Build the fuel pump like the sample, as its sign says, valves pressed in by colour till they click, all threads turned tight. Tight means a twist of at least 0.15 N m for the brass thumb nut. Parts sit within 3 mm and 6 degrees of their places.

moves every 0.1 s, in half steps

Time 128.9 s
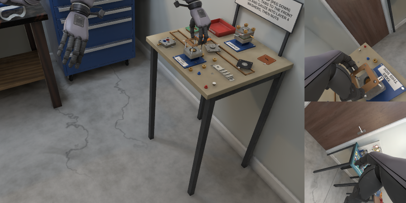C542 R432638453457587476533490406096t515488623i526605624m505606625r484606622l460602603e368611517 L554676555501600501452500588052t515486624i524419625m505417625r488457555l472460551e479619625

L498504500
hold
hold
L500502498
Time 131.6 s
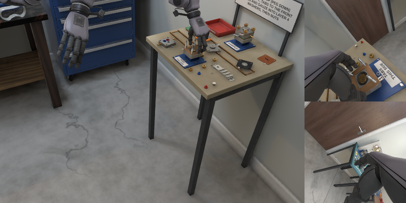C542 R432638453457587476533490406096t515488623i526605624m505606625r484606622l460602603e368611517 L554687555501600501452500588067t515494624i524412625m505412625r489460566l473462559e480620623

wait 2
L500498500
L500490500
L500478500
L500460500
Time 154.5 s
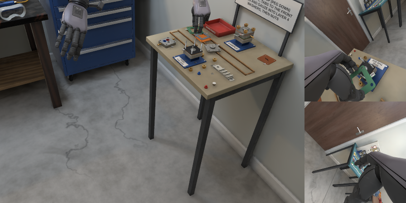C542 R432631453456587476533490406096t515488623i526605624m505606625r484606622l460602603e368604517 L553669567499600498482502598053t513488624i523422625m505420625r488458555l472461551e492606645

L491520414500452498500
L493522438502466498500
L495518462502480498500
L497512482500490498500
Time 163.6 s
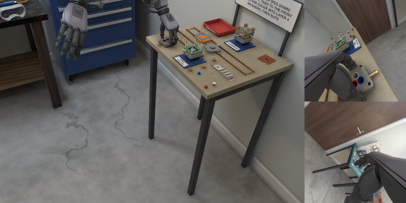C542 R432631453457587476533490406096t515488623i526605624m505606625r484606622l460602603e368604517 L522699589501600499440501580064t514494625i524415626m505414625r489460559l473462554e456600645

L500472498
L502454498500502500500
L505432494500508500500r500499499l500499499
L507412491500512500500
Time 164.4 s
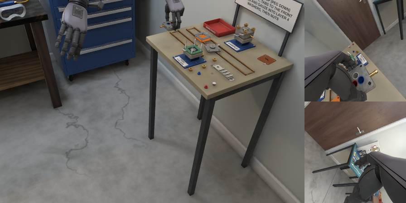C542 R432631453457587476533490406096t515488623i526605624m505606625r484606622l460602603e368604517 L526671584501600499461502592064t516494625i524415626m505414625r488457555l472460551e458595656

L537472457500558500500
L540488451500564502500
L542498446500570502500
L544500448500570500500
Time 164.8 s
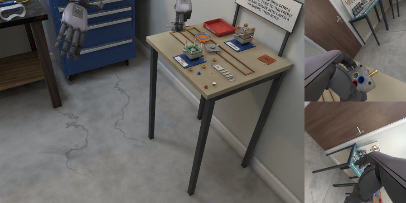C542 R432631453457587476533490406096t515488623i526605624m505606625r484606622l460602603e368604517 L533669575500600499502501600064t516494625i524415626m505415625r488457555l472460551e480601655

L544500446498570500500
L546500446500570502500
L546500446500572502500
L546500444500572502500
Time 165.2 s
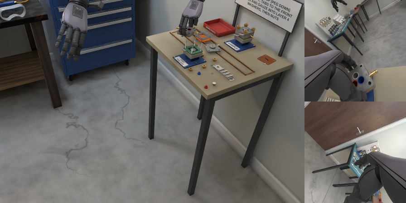C542 R432631453457587476533490406096t515488623i526605624m505606625r484606622l460602603e368604517 L542669565500600499551501586064t516494625i524415626m505415625r488457555l472460551e498608637

L540504451500566500500
L538512453500562500500
L529518461500550500500t501470496i499517498
L520518470500534500500
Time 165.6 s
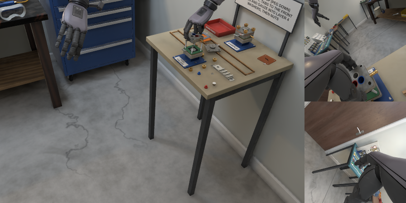C542 R432631453457587476533490406096t515488623i526605624m505606625r484606622l460602603e368604517 L550672554499600499585502553064t515494625i524415625m505415625r488457555l472460551e510611613

L509514485502520500500
L504506496
hold
L500500502
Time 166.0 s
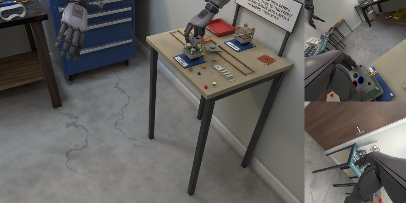C542 R432631453457587476533490406096t515488623i526605624m505606625r484606622l460602603e368604517 L551673553499600499588501548064t514494625i524415625m505414625r488457555l472460551e511610607

hold
L500502500
L500508500500498500500
L500510500
L500506500500498502500
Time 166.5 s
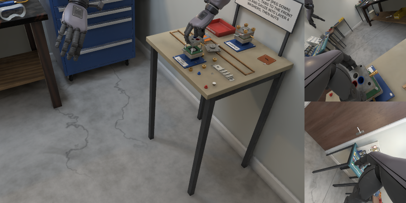C542 R432631453457587476533490406096t515488623i526605624m505606625r484606622l460602603e368604517 L551675553499600500587501548064t514494625i524415625m505414625r488457555l472460551e511610607

hold
L502500502
hold
L500502500
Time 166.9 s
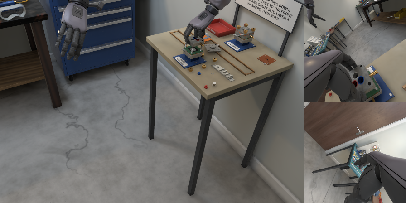C542 R432631453457587476533490406096t515488623i526605624m505606625r484606622l460602603e368604517 L551675553498600500587502549064t514494625i524415625m505414625r488457555l472460551e512610607

L498502500
Lt504470496
L498500500
L500502498
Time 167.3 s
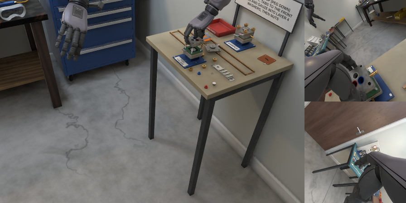C542 R432631453457587476533490406096t515488623i526605624m505606625r484606622l460602603e368604517 L551676553498600500587502549064t515494625i524415625m505415625r488457555l472460551e512610607

hold
L502500500
L502500500
hold
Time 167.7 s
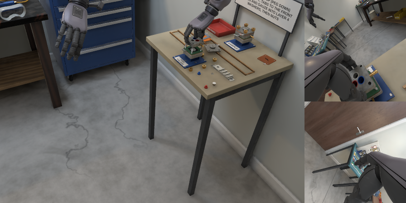C542 R432631453457587476533490406096t515488623i526605624m505606625r484606622l460602603e368604517 L551676553498600500587502549064t516494625i524415625m505415625r488457555l472460551e512610607

hold
hold
L500510500
L500522500
L500532500
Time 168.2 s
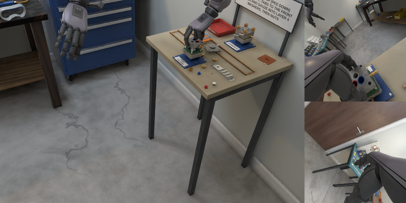C542 R432631453457587476533490406096t515488623i526605624m505606625r484606622l460602603e368604517 L551678553498600500587502549064t516494625i524415625m505415625r488457555l472460551e512610606

L500534502
L500528502
L500516502
L500508500
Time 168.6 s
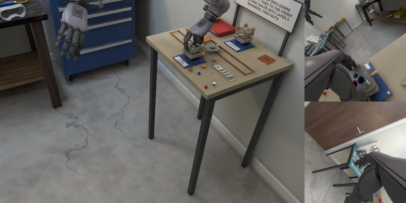C542 R432631453457587476533490406096t515488623i526605624m505606625r484606622l460602603e368604517 L551684553498600500587502549064t516494625i524415625m505415625r488457555l472460551e513610603

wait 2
Lt502470496
Lt501477498i499512499m500510498
L500500502t500492500i500504500m500504500
Lt500501500i500499500m500499500
L500500500
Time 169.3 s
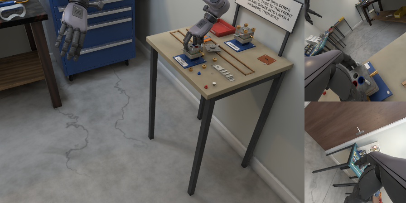C542 R432631453457587476533490406096t515488623i526605624m505606625r484606622l460602603e368604517 L551685553498600500587502549066t515495625i524414625m505414626r488457555l472460551e513610603

Lt501500500i500499500m500499500
Lt501500500i500499500m500499500
Lt501502500i500497500m500497500
Lt500505500i501494500m500494500r500501503l500501502
Lm500495500r500501505l500501504
Lt499502500i500497500r500501505l500501505
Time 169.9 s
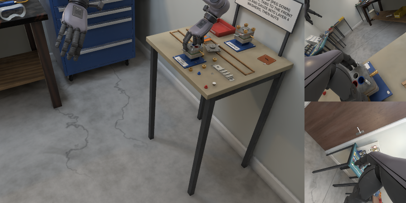C542 R432631453457587476533490406096t515488623i526605624m505606625r484606622l460602603e368604517 L551685553498600500587502549078t515500625i525408625m505408626r488458558l472461552e513610603

Lt500499500r500501506l500501505
Lr500501505l500501504
L500498500r500501505l500501504
L500490500
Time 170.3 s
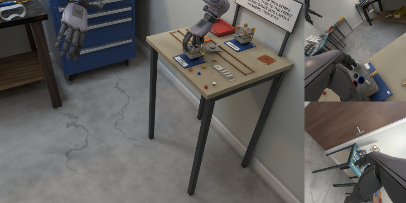C542 R432631453457587476533490406096t515488623i526605624m505606625r484606622l460602603e368604517 L551685553498600500587502549078t515500624i525407625m505407626r489460564l473462558e513610603

L500482500
L500478500
L500478502
L500486502
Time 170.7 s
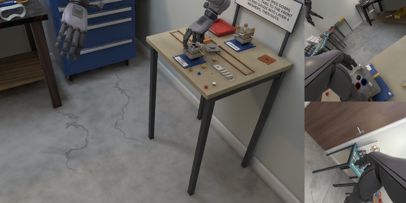C542 R432631453457587476533490406096t515488623i526605624m505606625r484606622l460602603e368604517 L551680553498600500587502549078t515500624i525407625m505407626r489460566l473462560e512610605

hold
hold
hold
Lt500501500i500498500m500506499
Lt500505500i501494500m500523491
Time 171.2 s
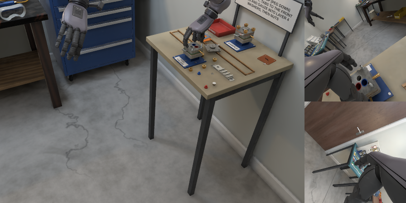C542 R432631453457587476533490406096t515488623i526605624m505606625r484606622l460602603e368604517 L551680553498600500587502549077t515500624i525406625m505410625r489460566l473462560e512610606

Lt500509499i501491500m500544470
Lt500511498i501490499m500541455
hold
Lt500505499
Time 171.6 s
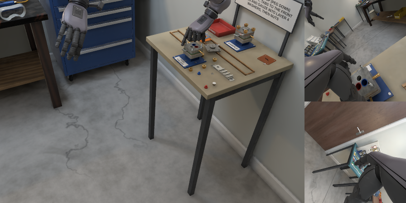C542 R432631453457587476533490406096t515488623i526605624m505606625r484606622l460602603e368604517 L551680553498600500587502549070t515510623i526396625m505455583r489460566l473462560e512610605

Lm500502493
Lm500501495
Lm500500496
hold
hold
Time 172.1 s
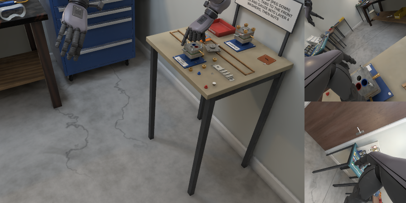C542 R432631453457587476533490406096t515488623i526605624m505606625r484606622l460602603e368604517 L551680553498600500587502549072t515513623i526395625m505456575r489460566l473462560e512610605

B501499501
B508494505
B518488511
B530481518
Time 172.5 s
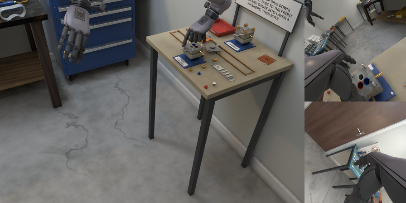C542 R436631447457587475535490407096t515488623i526605624m505606625r484606622l460602603e370604512 L552680550498600499586502551072t515513623i526395625m505456574r489460566l473462560e512610603

B538475523
B547470529
B552466532
B555465534
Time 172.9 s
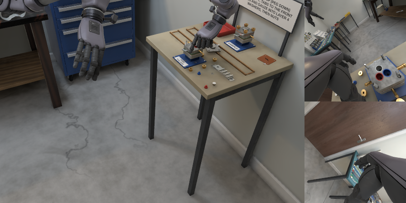C542 R449631428459587472542490410096t515488623i526605624m505606625r484606622l460602603e380604485 L558680539498600499582502557072t515513623i526395625m505456574r489460566l473462560e515610587

B556464534
B556465534
B552467531
B547470529
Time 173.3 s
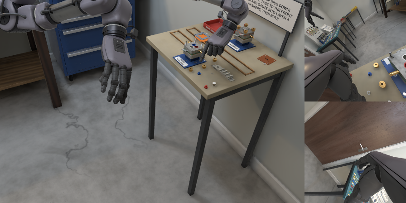C542 R470631402462587468550490414096t515488623i526605624m505606625r484606622l460602603e395604453 L568680523498600499576502565072t515513623i526395625m505456574r489460566l473462560e519610567

B539474524
B530480519
L496500504502500500500 B521486513
B510494506
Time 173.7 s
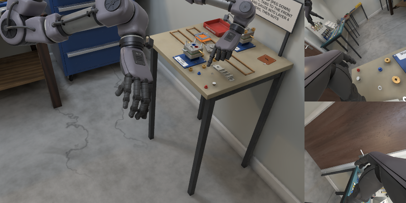C542 R484631388464587466555490417096t515488623i526605624m505606625r484606622l460602603e406604434 L574680514498600499572502569072t515513623i526395625m505456574r489460566l473462560e523610556

hold
hold
hold
hold
hold
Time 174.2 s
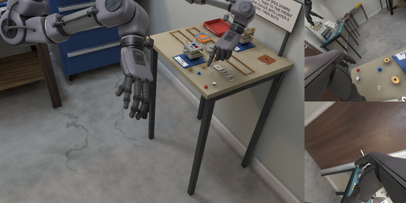C542 R484631388464587466556490417096t515488623i526605624m505606625r484606622l460602603e407604434 L574680515498600500572501569072t515513623i526395625m505456574r489460566l473462560e523610555

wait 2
L498500500500498500500t500497501i500502501
L492506503496492498500t500490502i499507501
L485514507489482493500t500487501i499510501
L471526514483464485500t500487500i499511500
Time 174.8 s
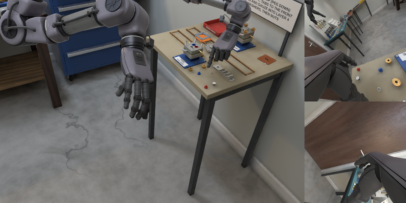C542 R485631388464587466556490417096t515488623i526605624m505606625r484606622l460602603e407604433 L573681515501600496568502574060t515504624i525402627m505456574r489460566l473462560e520611559

L459534519476448480500t500489495
L452540522474442476500t500489490i499506497
L451538520476442474500t500489486i499507493
L461528515482454477500t500489488i499510489
